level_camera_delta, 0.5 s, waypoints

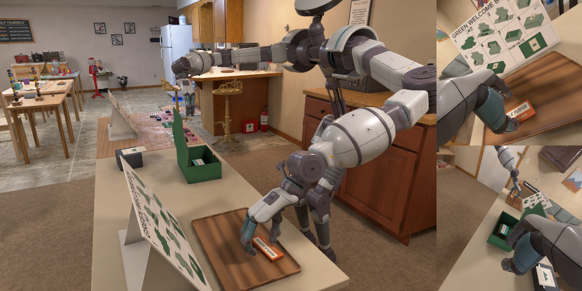R -159 349 1487, 0 100 0, 22 0 -97, 34, tips 22 31 153, 29 86 154, 6 86 155. L 114 546 674, -2 100 -1, 88 3 47, 58, tips 21 -19 153, 30 -97 155, 5 -98 155. Base. Camera 586, -1 35 94, 100 2 0

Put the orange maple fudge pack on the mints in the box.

R501500500500500499499t500500499i500500500m500500499 L511512506500500500501t500501500i500500500m500500500
